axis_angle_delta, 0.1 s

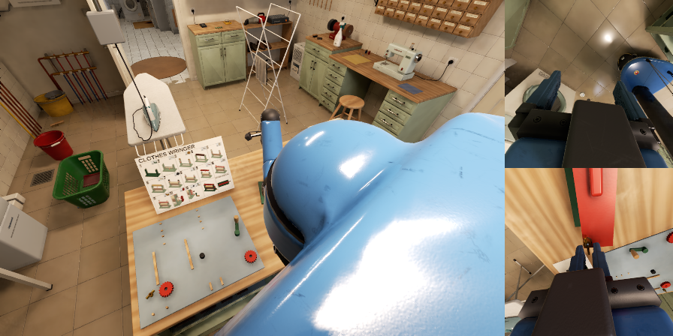R 426 -685 1072, 1 0 -100, -72 69 0, 16. L 321 669 978, 0 0 -100, 0 -100 0, 94. Base. Head -55 47. Camera 76 -66 1767, 39 -56 -73, -82 -57 0

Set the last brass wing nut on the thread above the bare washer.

right position: 0.4 3.4 1.6; rotation: -0.24 -0.62 0.75 2.7
left position: 0.0 0.1 0.0
base: 0.0 0.0 0.0
